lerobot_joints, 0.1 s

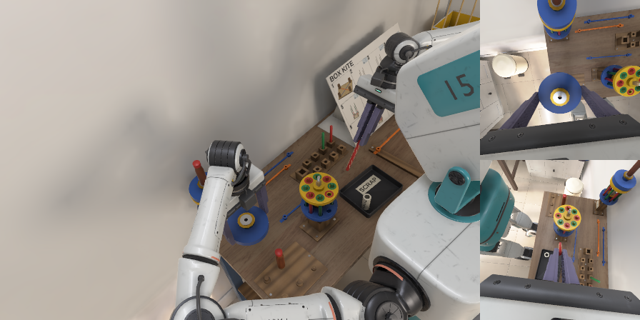R joints 134 51 -114 114 -47 69 -39, 382 -119 1038, 0 43 -90, 100 6 3, 9. L joints 129 59 -104 110 -65 102 57, 388 281 1037, 0 0 -100, 11 -99 0, 105. Torso joints 297. Base. Camera -44 459 1806, 60 -28 -75, -59 -79 -17
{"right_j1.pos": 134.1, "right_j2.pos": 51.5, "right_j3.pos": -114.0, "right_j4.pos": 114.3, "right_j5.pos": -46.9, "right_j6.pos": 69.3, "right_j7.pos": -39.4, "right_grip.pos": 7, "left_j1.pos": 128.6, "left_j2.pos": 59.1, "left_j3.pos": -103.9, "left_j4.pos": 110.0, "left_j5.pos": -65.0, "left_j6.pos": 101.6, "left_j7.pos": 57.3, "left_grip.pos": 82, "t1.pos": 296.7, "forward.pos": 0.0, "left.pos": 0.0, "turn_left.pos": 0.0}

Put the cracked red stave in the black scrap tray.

{"right_j1.pos": 129.0, "right_j2.pos": 62.8, "right_j3.pos": -116.6, "right_j4.pos": 116.4, "right_j5.pos": -49.1, "right_j6.pos": 66.4, "right_j7.pos": -47.8, "right_grip.pos": 0, "left_j1.pos": 128.5, "left_j2.pos": 59.1, "left_j3.pos": -104.0, "left_j4.pos": 110.1, "left_j5.pos": -65.1, "left_j6.pos": 101.6, "left_j7.pos": 57.4, "left_grip.pos": 74, "t1.pos": 297.7, "forward.pos": -0.2, "left.pos": 0.0, "turn_left.pos": 0.0}
